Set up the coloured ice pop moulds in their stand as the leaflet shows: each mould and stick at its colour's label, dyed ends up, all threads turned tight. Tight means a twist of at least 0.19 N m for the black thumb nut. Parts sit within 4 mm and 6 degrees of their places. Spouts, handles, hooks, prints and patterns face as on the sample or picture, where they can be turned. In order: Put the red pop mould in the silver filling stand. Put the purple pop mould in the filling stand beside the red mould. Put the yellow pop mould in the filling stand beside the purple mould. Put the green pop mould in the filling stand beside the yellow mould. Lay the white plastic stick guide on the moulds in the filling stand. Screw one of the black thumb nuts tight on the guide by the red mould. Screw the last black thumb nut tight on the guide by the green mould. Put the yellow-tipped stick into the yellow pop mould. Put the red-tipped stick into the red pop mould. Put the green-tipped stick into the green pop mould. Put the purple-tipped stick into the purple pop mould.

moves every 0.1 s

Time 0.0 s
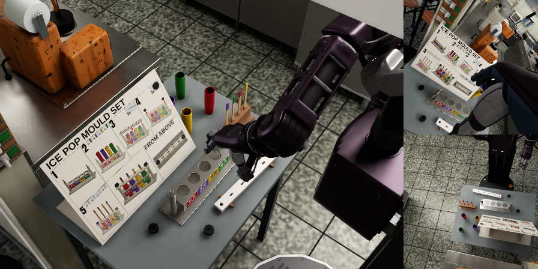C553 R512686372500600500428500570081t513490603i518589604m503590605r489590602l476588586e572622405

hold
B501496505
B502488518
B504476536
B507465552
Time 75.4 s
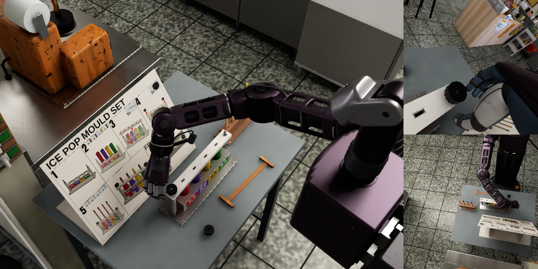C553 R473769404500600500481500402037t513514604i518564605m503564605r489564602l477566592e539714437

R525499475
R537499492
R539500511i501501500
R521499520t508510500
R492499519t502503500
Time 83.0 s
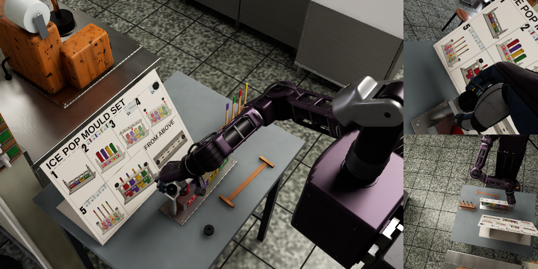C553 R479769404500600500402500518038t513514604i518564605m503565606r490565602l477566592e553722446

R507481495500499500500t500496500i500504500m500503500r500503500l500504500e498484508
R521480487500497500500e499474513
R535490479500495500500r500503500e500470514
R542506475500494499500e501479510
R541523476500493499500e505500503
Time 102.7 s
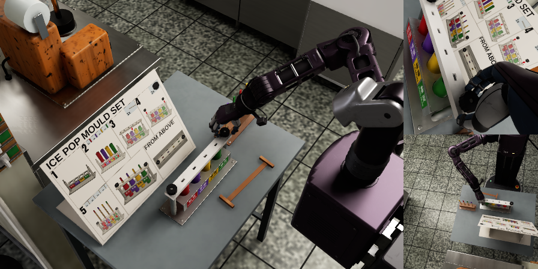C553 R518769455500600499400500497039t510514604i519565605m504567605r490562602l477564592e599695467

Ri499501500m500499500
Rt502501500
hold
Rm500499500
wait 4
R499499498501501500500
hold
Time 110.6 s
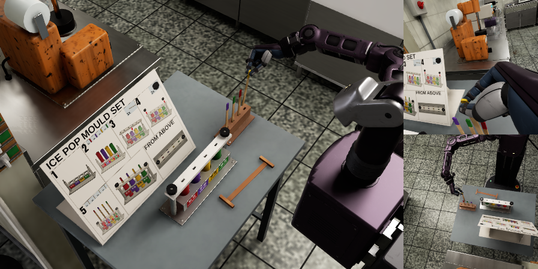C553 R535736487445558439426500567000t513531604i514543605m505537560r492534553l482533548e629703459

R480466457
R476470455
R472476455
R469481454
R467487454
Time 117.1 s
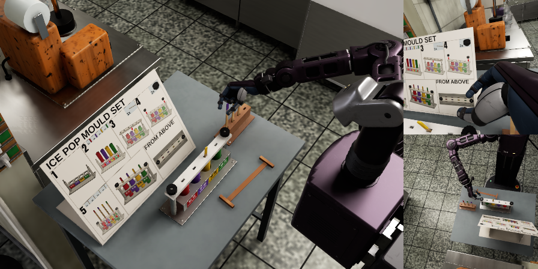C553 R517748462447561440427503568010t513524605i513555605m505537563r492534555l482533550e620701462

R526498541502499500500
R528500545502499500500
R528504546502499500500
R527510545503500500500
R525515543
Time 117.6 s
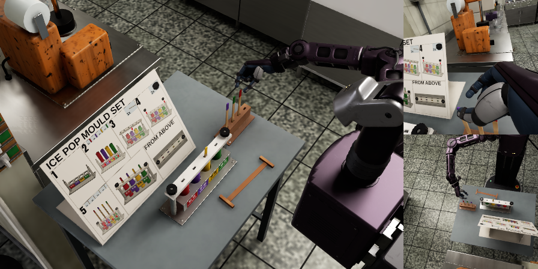C553 R531749485448563442426501567010t513524605i513555605m505537563r492534555l482533550e625705460

R519518533502500499500
R512520520502500499500
R506515508
R502507502
hold
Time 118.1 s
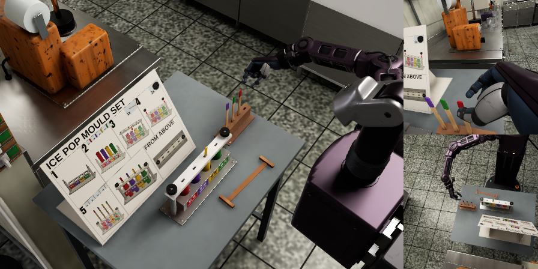C553 R537757496448564443426500567010t513524605i513555605m505537563r492534555l482533550e622710460

hold
R493502496
R486506494500499500500
R483511493
R486514495500499500500t500506500i500495500e487508502
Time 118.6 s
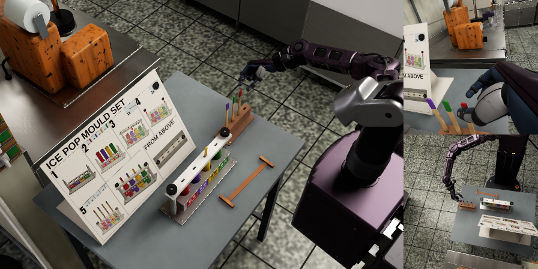C553 R533759494449564443425500567010t513524605i513555605m505537563r492534555l482533550e618712460

R492514497e490506502
R497511498t500506500i500495500
R500507498t500506500i501495500
R500503498t500505500i501495500
Rt500506500i501495500
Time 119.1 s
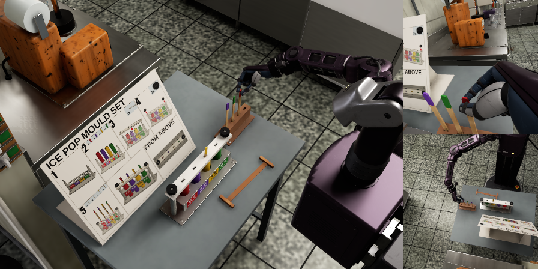C553 R531765494449564442425500566000t513532605i514548606m505537563r492534555l482533550e616714460

Rt500505500i500495500
Rt500503499i500497499
Rt500503498i500496498m500500498r500500499
Ri501496498l501500499
R500494499i500499499m500500498r500500498
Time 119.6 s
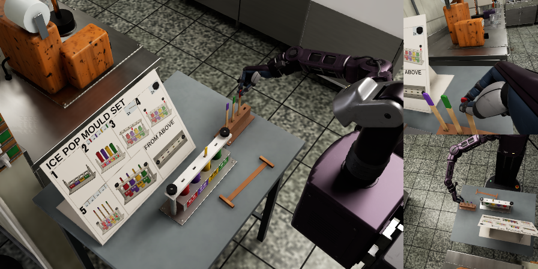C553 R531765494449564443425500566000t513532605i514544606m505537561r492534554l482533549e616714460

R500484499i500500499m500500498l500500498
R500471497
R499460493
R500455484
R500457471
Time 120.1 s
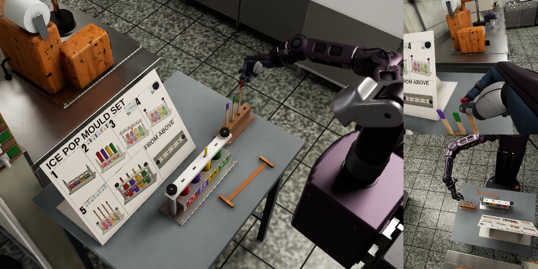C553 R531750491449564443425500566000t512532605i514544606m505537559r492534553l482533548e622706461

R501463461
R501467455
R500471452
R498474451
R495476449
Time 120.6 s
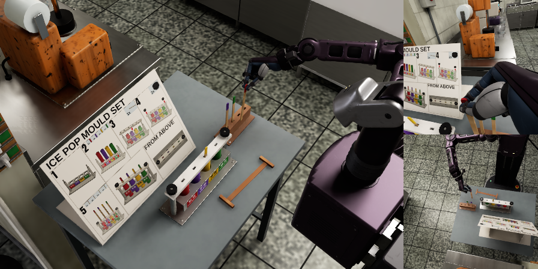C553 R532734469449565443425500567000t512532605i514544606m505537559r492534553l482533548e634696457

R491480448
R485484448
R479489450
R474493452e477504512
R469495454e466510515
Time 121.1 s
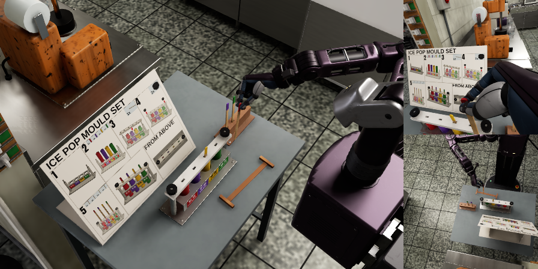C553 R524726444449564443425500566000t512532605i514544606m505537559r492534553l482533548e631695459

R464497457500501500500e456514517
R460500461e446521515
R457501465e442522512
R455503467e439523507
R455504469e439520502
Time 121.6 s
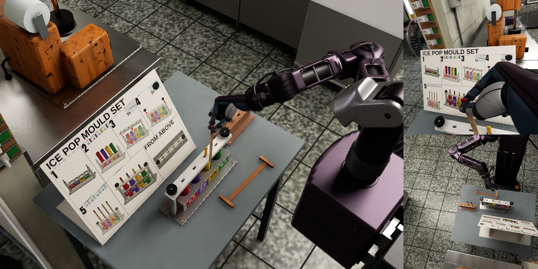C553 R504726425449564443426500567000t512532605i514544606m505537559r492534553l482533548e604705465

R456506472e442517497
R462507477
R471507483500501500500t501506499i500500499
R482505490
R492502495
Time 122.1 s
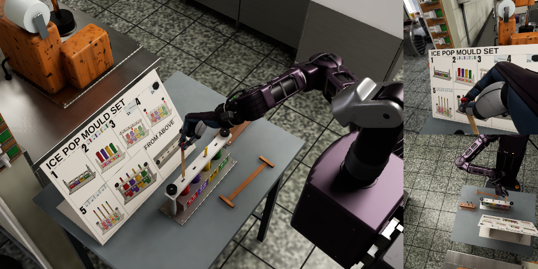C553 R487730415449564443426500567000t512532605i514544606m505537559r492534553l482533548e581712463

hold
hold
R501501500499501499500
R501503500497502498500
R501505500
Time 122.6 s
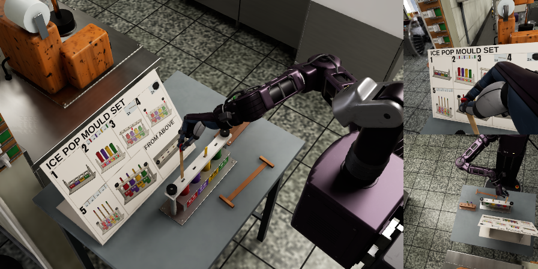C553 R487730415449564443427502568000t512532605i514544606m505537559r492534553l482533548e581713463

R500506500
R500507499
R500508499
R500506498
hold
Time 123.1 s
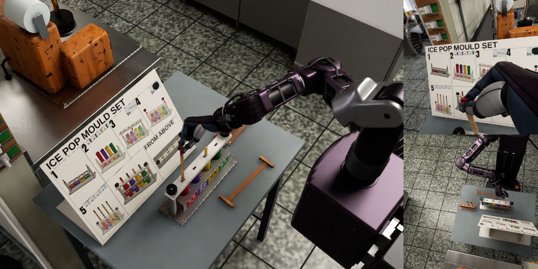C553 R487734415449564442427503569000t512532605i514544606m505537559r492534553l482533548e582715462

hold
hold
hold
R499511499500501500500
R499523499
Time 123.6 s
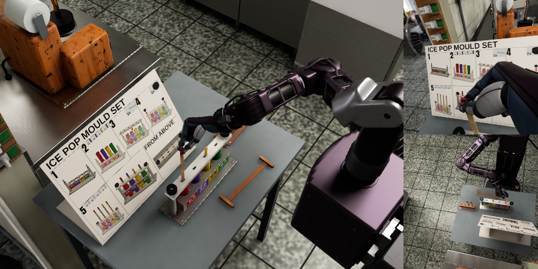C553 R487735415448564443428503569000t512532605i514544606m505537559r492534553l482533548e582716462

R499533498501501499500e504517494
R500536498501501499500e504518493
R500539498e506521491
R500541499e507523490
R500534499e506518491
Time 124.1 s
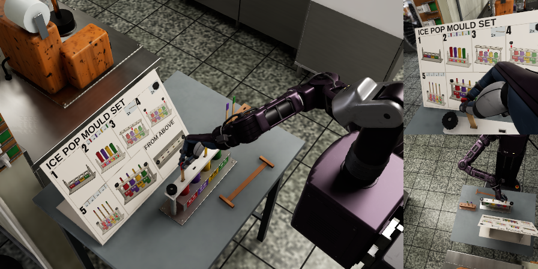C553 R486754415448564444428504570000t512532605i514544606m505537559r492534553l482533548e584726457

R500527499
R500519499
R500513499
R500507499
hold
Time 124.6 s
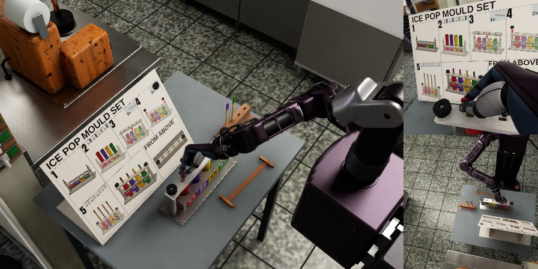C553 R487763415448564444428504570000t513532605i514544606m505537559r492534553l482533548e586731455

hold
hold
Rt501503499i500500499
Rt500499500
Rt500498500i500502501
Rt500496500i499505501
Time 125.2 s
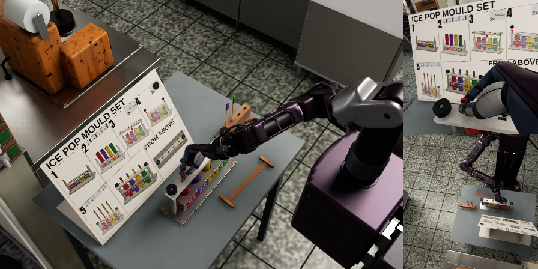C553 R487763415448564444428504570000t513530605i514544606m505537559r492534553l482533548e586731455

Rt500491499i498513500m500500501r500500501l500500501
Rm500500502
Rt500496499i499507499r500500502
Ri500502499m500500502l500500501
Rt500502500
hold
Rl501500501
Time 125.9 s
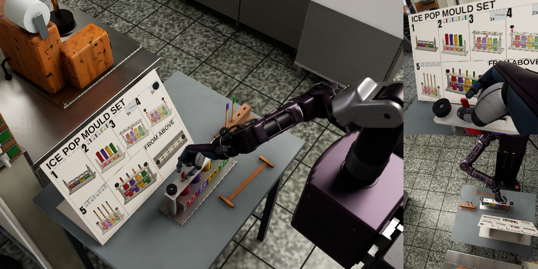C553 R487763415448564444428504570008t513525605i513554605m506537562r492534555l482533549e586731455

hold
hold
R500490501
R502480504t500499500i500501500
R509473515500500501500
R517473527e524471518
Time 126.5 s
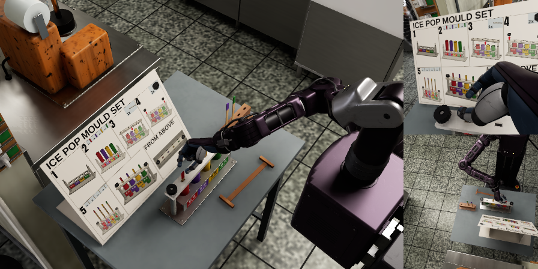C553 R488757418448564444428503570009t513524605i513554605m506537562r492534555l482533550e588727457

R523476537499499502500t500499500e533466518
R525480541
R527485543499499501500
R527489544500499501500
R528493544500499501500
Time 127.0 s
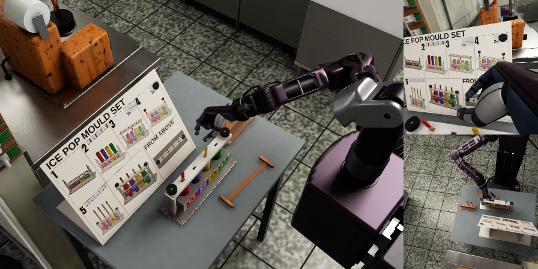C553 R501748439447562442428503569010t513523605i513555605m506537562r492534555l482533550e606711464

R527495542499499501500
R521497533499500501500e518470502
R514498522500500501500
R510500515
R509500513
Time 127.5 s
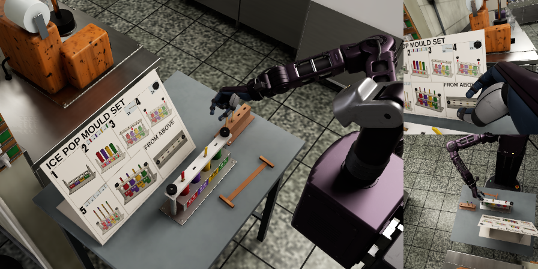C553 R511746455447561441427502568010t513523605i513555605m506537562r492534555l482533550e614697465

R507501513500500501500
R509501515e487461503
R515501524e485455502
R522501532500500500500e496470499
R526505537499499500500e506493498
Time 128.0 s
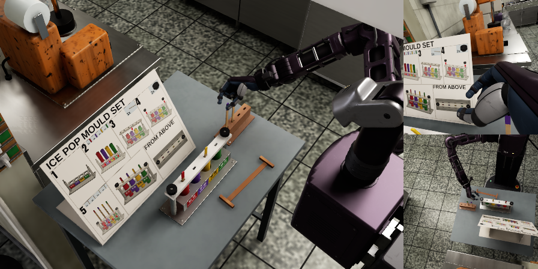C553 R517746466445560441427500568010t513523605i513555605m506537562r492534555l482533550e610681466

R528509541499499501500e508506499
R528513542e506513500
R525516540499500501500e504518500
R520518531e501522501
R512519519
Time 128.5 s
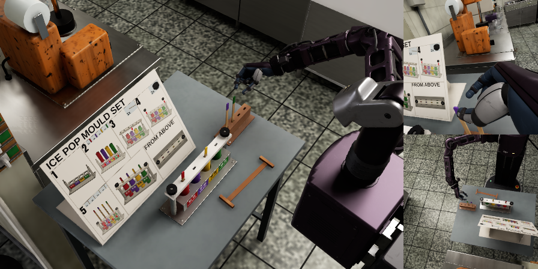C553 R530753486445557439426500567010t513523605i513555605m506537562r492534555l482533550e613688466

R506514508
R502506502e499510500
R500501499
hold
hold
